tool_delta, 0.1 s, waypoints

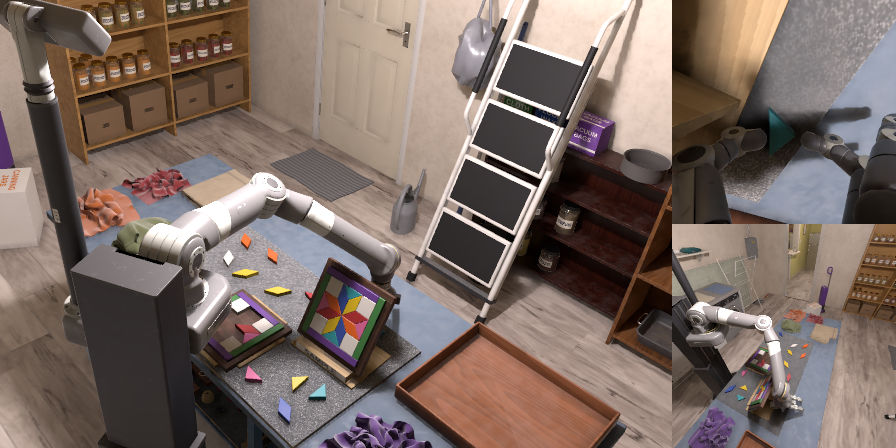R 212 1407 1487, 2 100 6, 31 -6 95, 41, tips 0 -33 158, 30 125 156, 0 31 160, -30 125 157. Base. Camera 1435, 3 57 82, 100 -6 0

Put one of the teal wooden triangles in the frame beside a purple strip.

R500500500500500499494t500505500i500499500m500495500r500500500 B500500500
